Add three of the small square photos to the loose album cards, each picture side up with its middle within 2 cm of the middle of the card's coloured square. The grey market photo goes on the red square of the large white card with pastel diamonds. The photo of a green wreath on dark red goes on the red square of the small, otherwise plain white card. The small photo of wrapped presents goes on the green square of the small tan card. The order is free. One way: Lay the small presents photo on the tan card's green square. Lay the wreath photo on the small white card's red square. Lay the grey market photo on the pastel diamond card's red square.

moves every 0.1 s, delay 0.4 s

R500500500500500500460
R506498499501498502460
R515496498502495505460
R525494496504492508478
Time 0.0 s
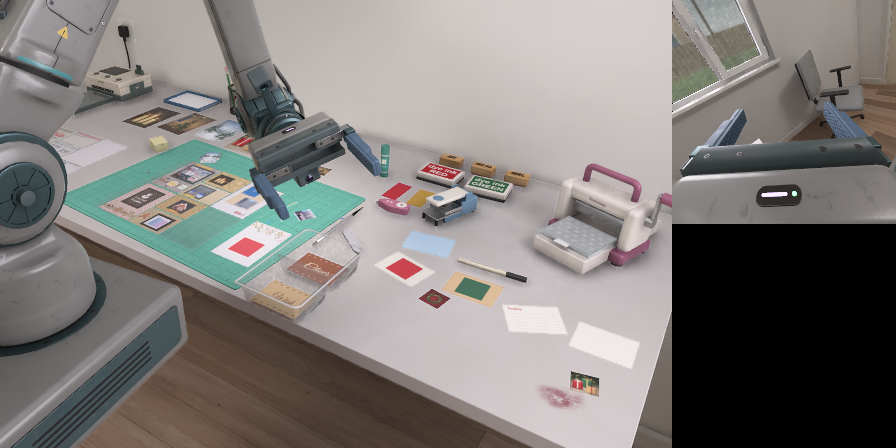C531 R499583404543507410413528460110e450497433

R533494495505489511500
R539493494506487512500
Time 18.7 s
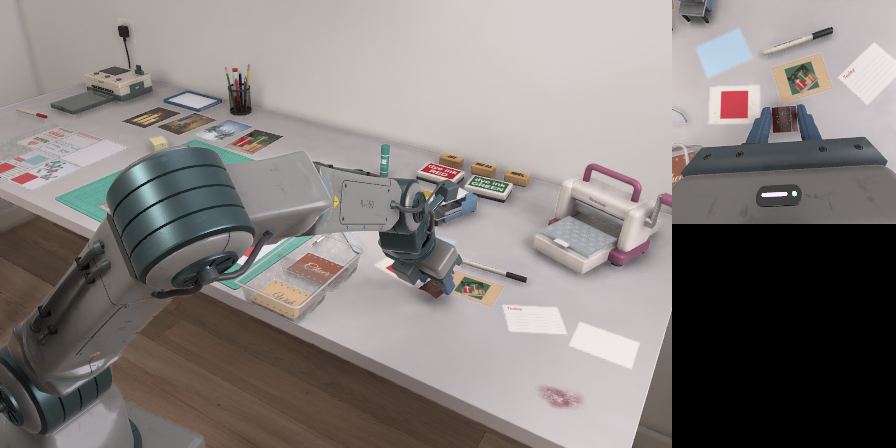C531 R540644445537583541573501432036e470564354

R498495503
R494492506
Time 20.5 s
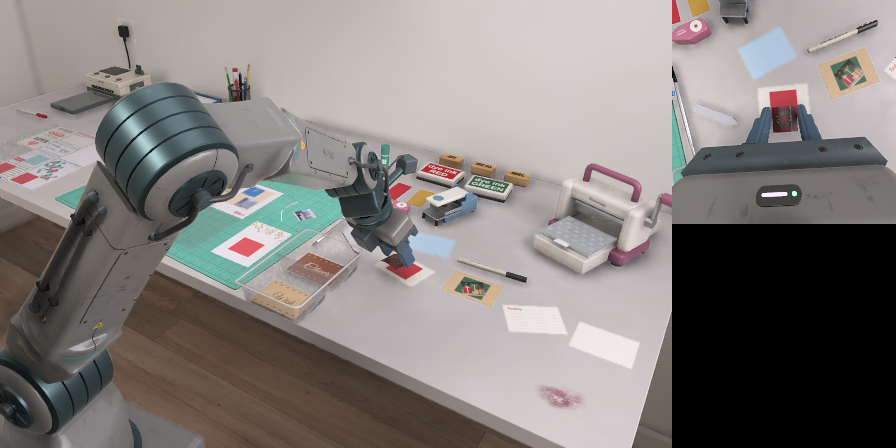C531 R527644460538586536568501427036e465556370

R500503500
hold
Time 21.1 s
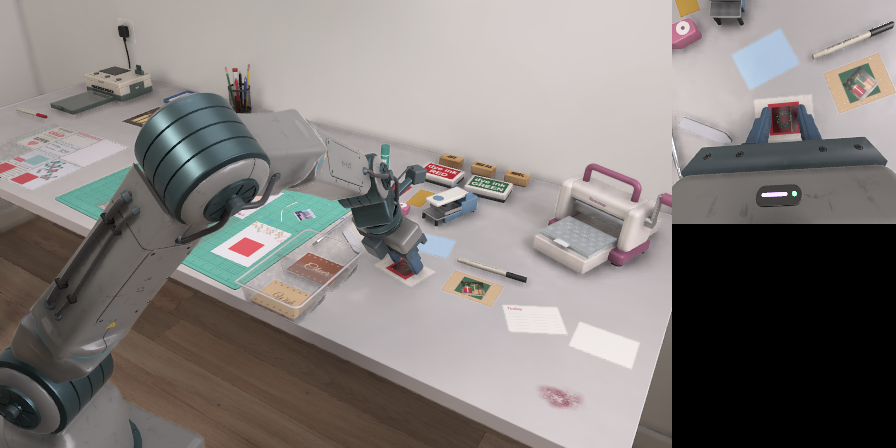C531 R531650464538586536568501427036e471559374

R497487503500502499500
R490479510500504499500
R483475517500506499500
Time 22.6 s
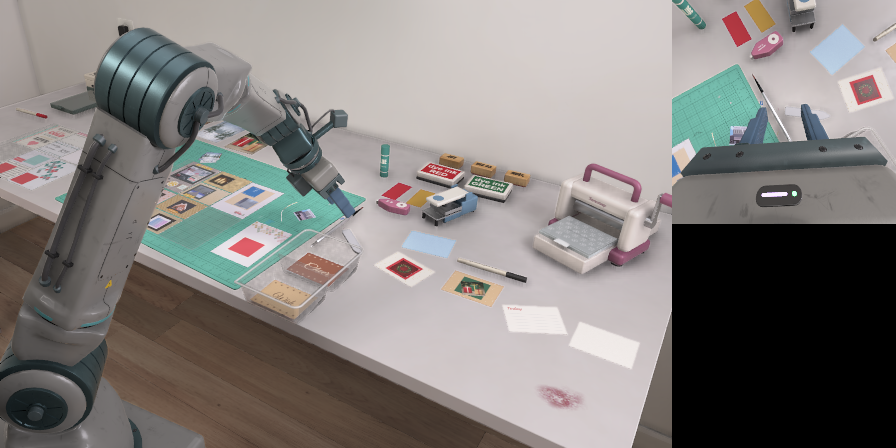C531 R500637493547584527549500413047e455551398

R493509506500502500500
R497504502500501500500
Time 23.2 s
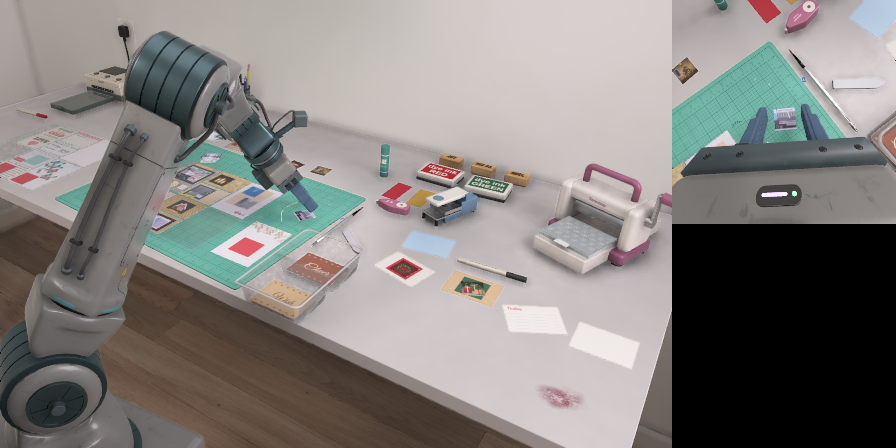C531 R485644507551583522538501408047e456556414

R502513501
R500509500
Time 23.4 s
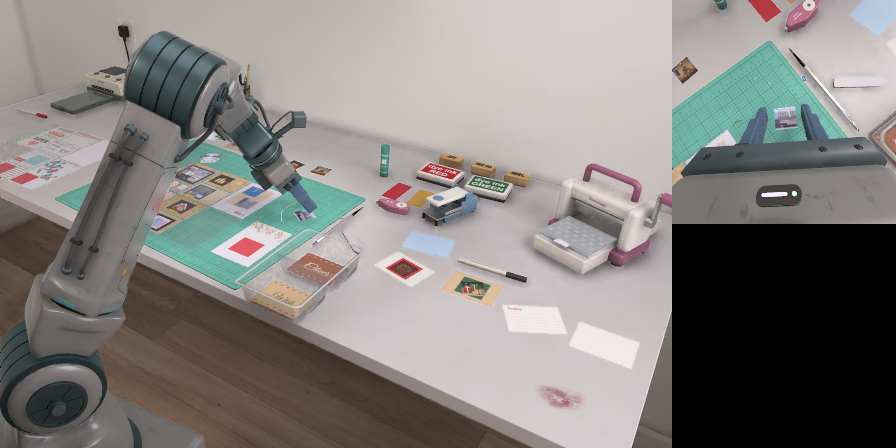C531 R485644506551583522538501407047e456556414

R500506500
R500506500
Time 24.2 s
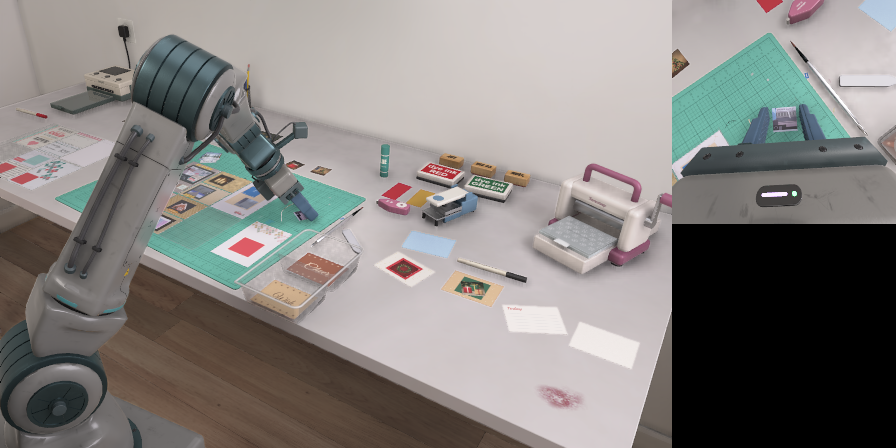C531 R486649507551583523540501409042e457557416

R500497500
R499491500e500499495
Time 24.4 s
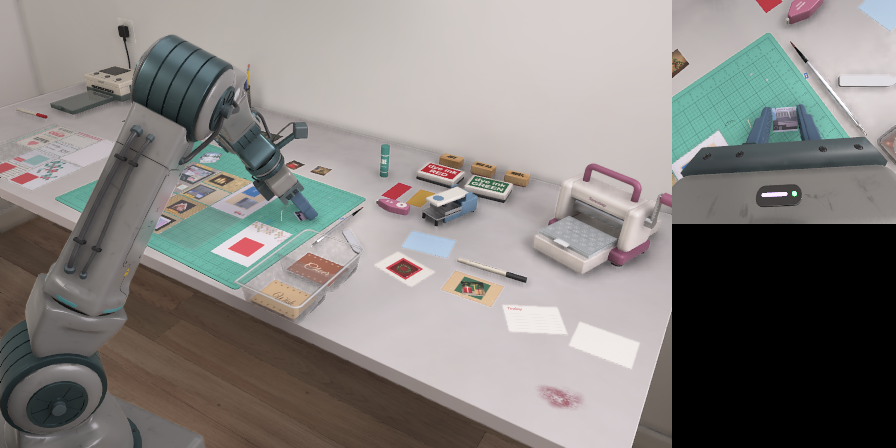C531 R486649506551583523540501409035e457557416

R498484498
R497481496
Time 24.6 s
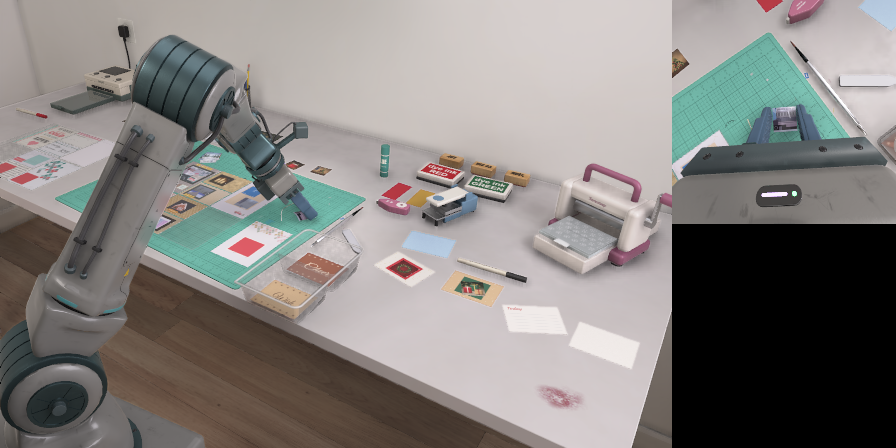C531 R486649507551583523540501409035e457557416

R497486497
hold
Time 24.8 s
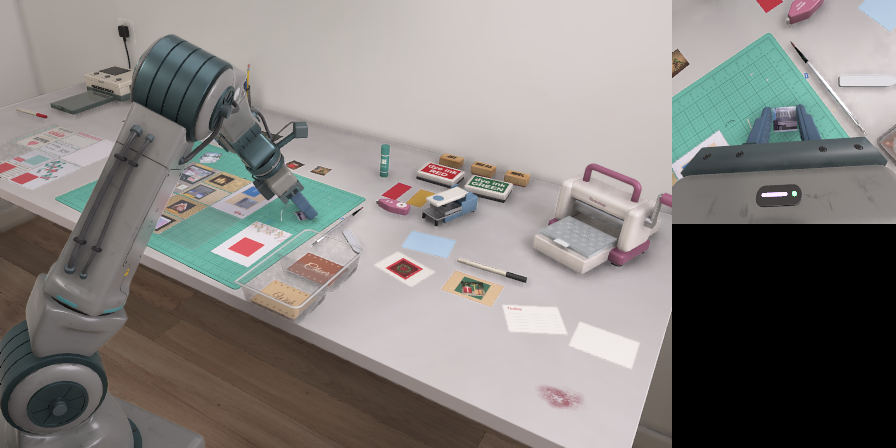C531 R486649507551583523540500409035e457557416

hold
hold
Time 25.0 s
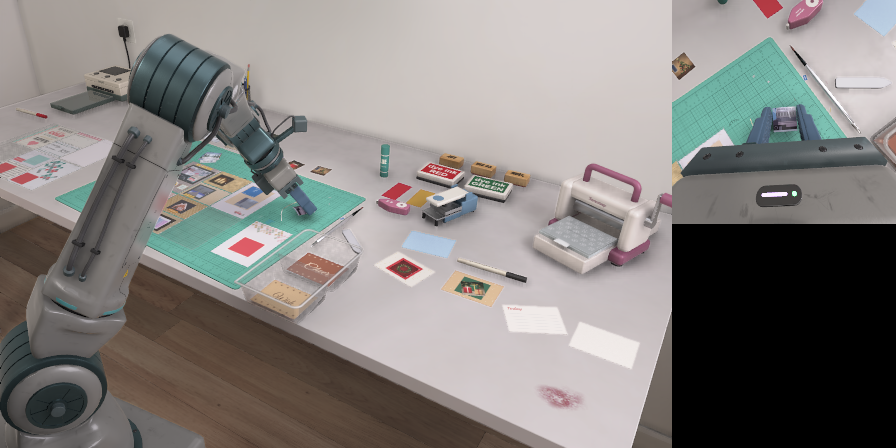C531 R485645506551583523540501409035e457557414

R497498497
R493495493
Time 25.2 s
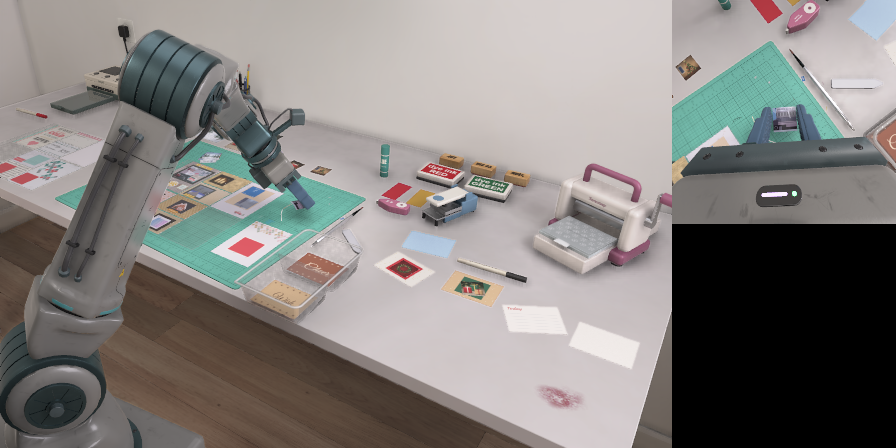C531 R485643506551583523540501409035e455555412

R487494487500499501500
R481495482
R476497476499499502500
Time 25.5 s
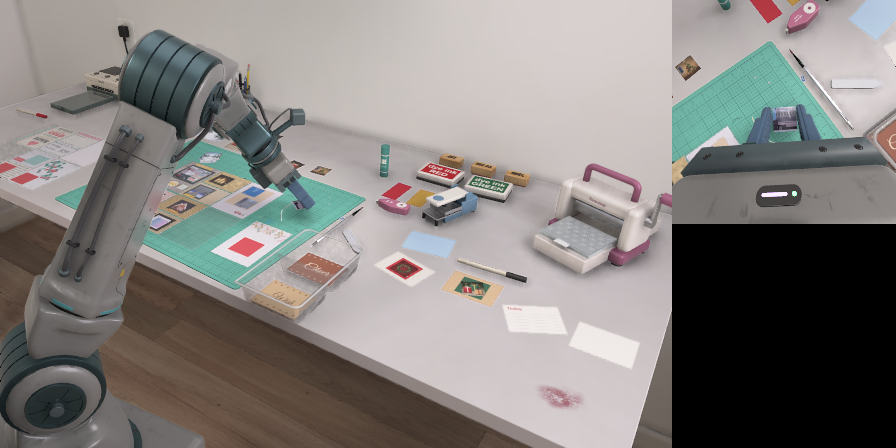C531 R485643506551583523540501409035e455555412

R474499474499499502500
R473501473499498502500e475486480
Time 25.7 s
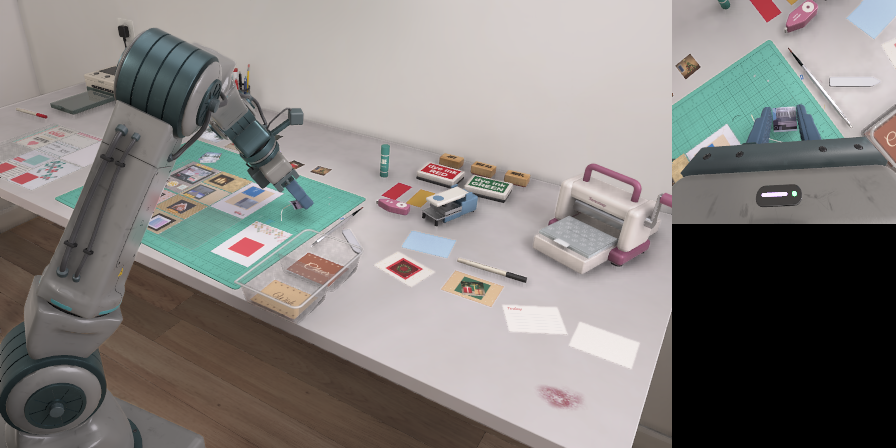C531 R483642504551583523540501409035e454554411

R472502473
R473502472499499501500
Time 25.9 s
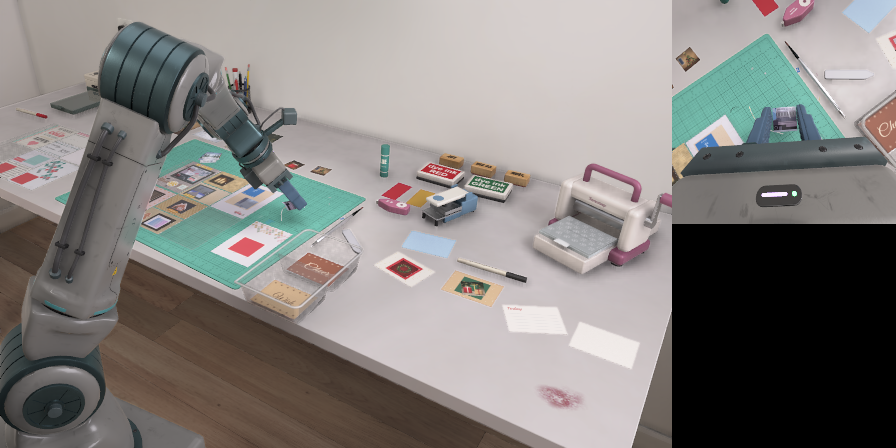C531 R480641501550583523541501409035e450551408

R473503473499499502500
R475503474499499502500
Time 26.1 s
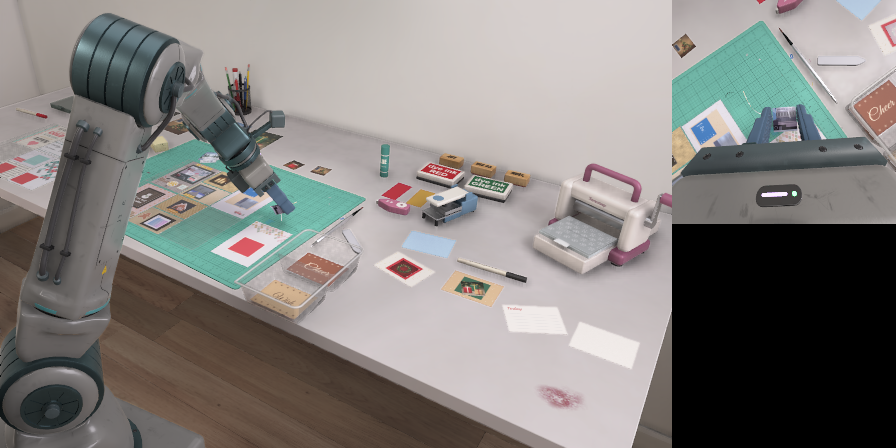C531 R475640495549584523542501409035e445548404

R477504477499499502500
R481504482499499501500
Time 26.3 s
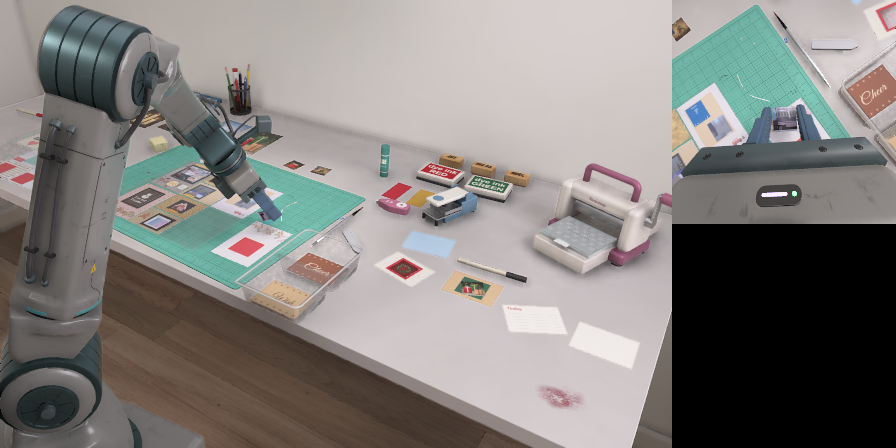C531 R469641489548585524543501410035e439545400

R487503487499499501500
R493501494
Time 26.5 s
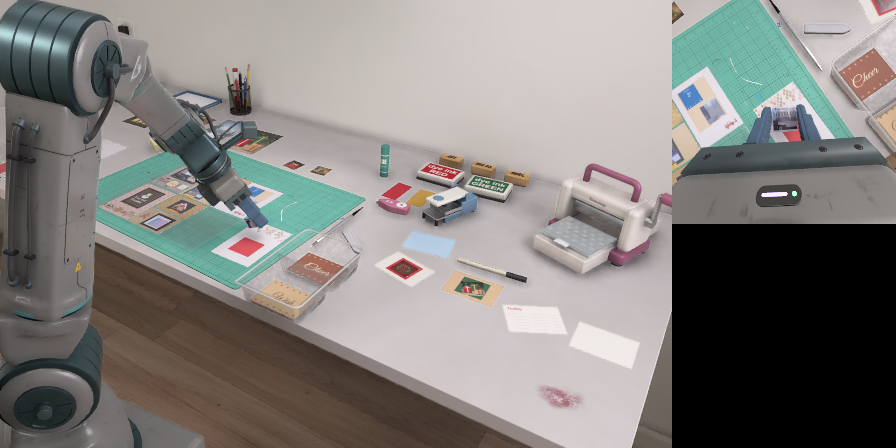C531 R463641484547585524544501410035e430543396

hold
hold
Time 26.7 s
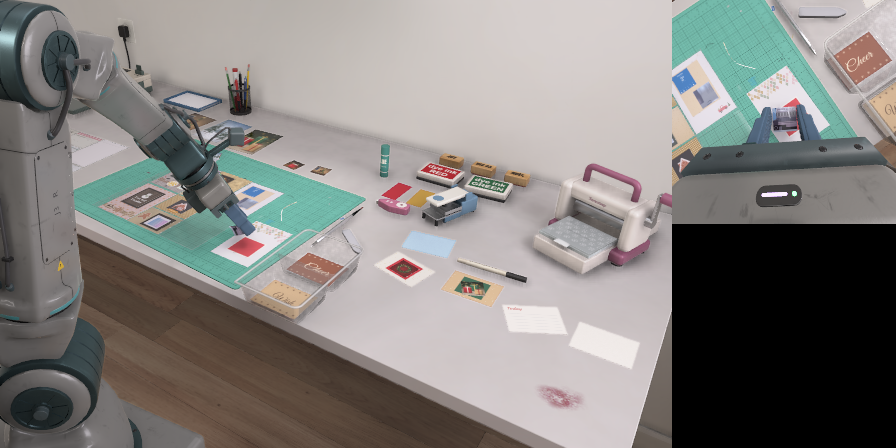C531 R458642479546586524545501411035e421541393

R500500500
R501501500
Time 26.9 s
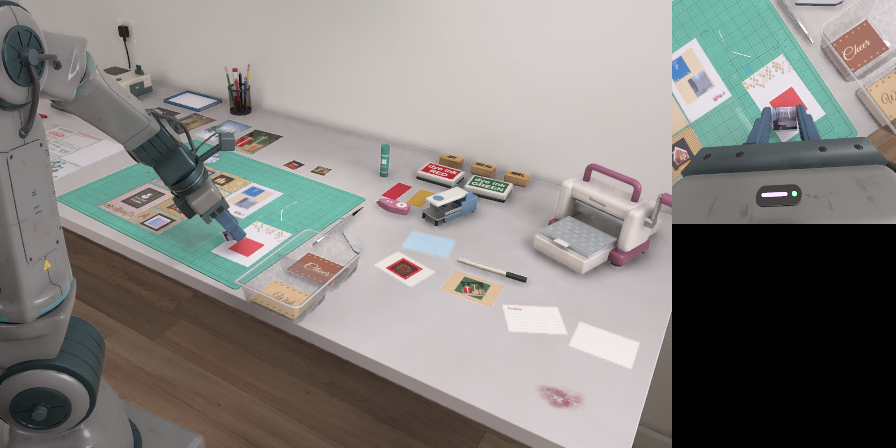C531 R455643476545586523545501411035e414541392

R506503502
R512507504
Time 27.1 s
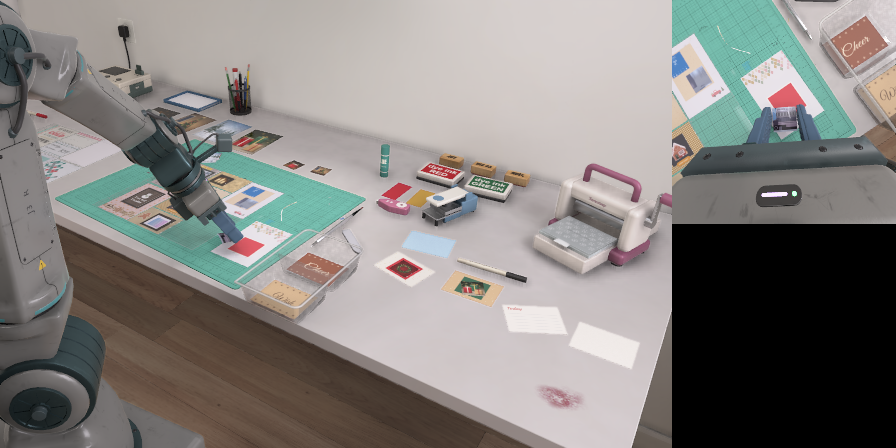C531 R455643475545586523545501411035e413541392

R516509505
R515510505
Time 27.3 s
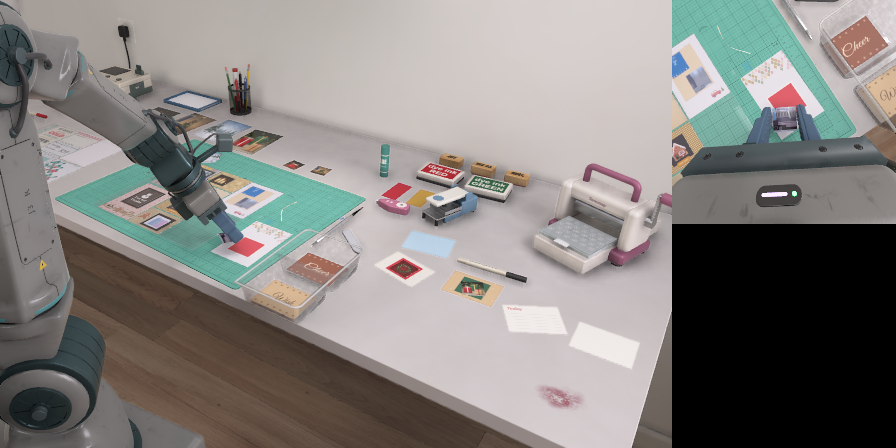C531 R455643475545586523545501411035e413541392

R510510503
R504510501
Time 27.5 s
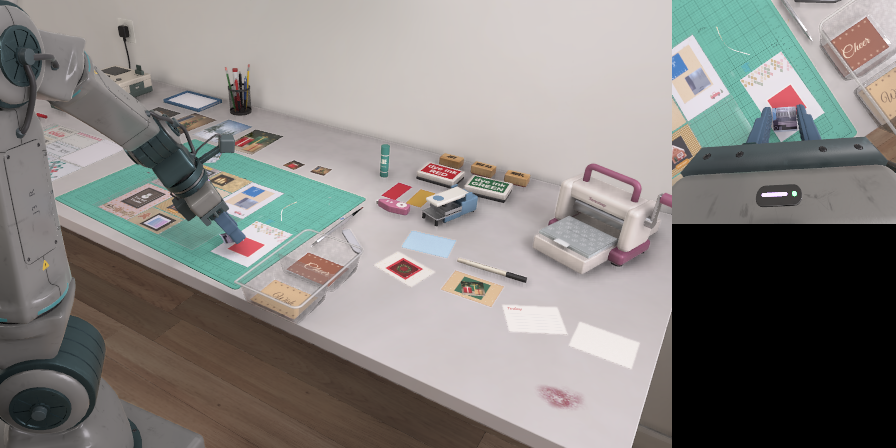C531 R456644476545586523545501411035e415541392

R500508500
R500506500
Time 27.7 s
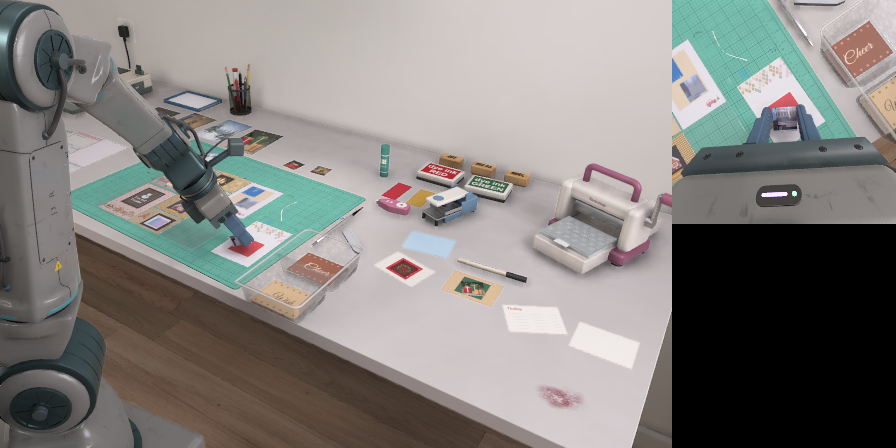C531 R460646477545586523545501411035e422541393

hold
hold
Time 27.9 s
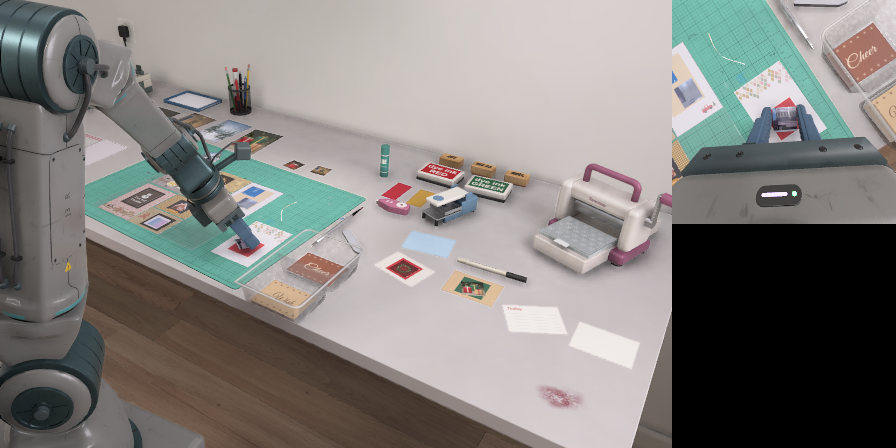C531 R461648478545586523545501411035e427542395

R500501499500500501531
R500499499
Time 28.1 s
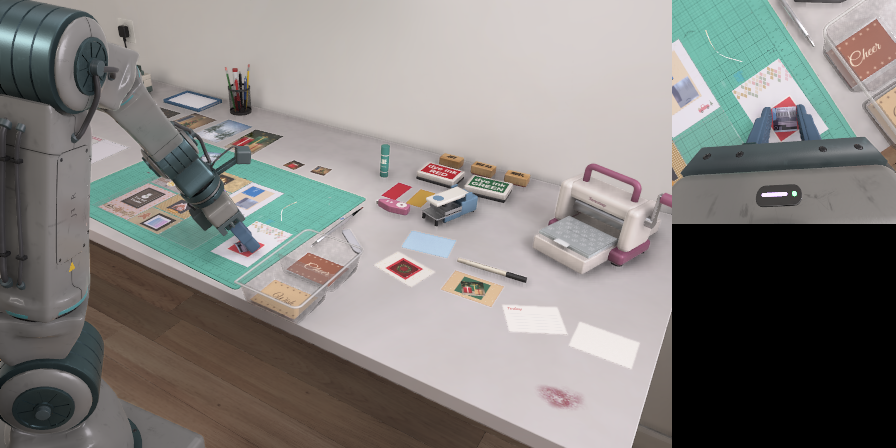C531 R461649478545586523545501411035e429543396

R500492499
R500482500
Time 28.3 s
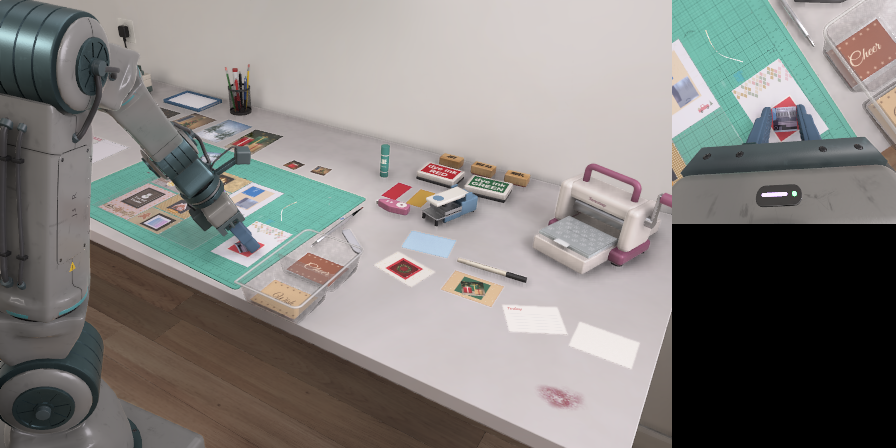C531 R461649478545586523545500411035e430543396

R499466499
R497454498500500499500
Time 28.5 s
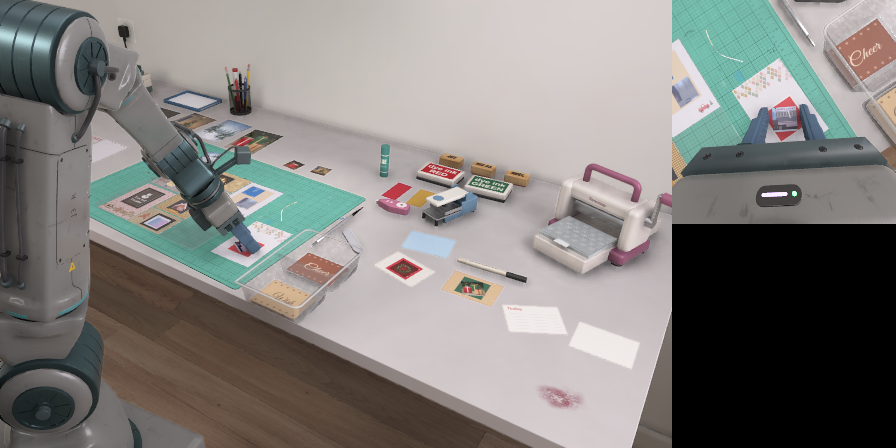C531 R461649478544587523545501411059e430543396

R488448494
R479453491
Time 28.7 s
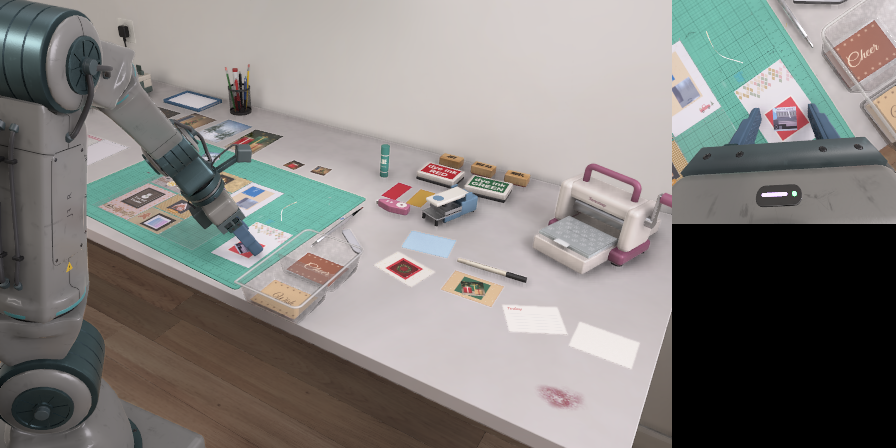C531 R461647477544587523545501411066e428542395

R474472488
R476493488
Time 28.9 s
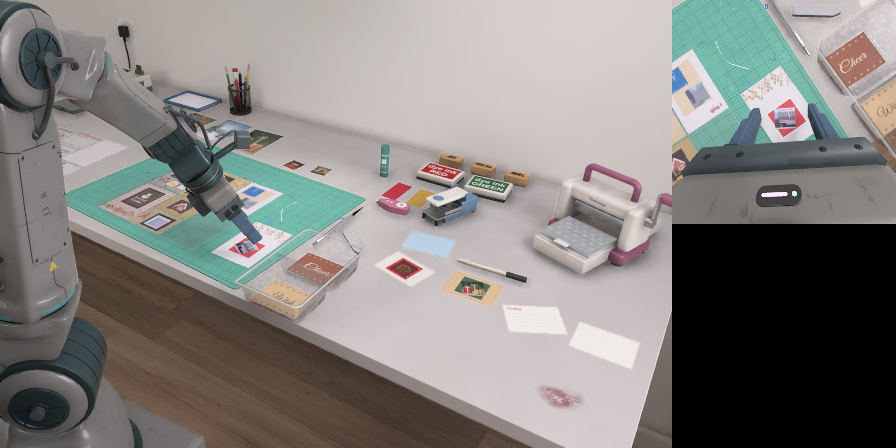C531 R461639477544587523545501411066e419541392

R486502492
R495502497
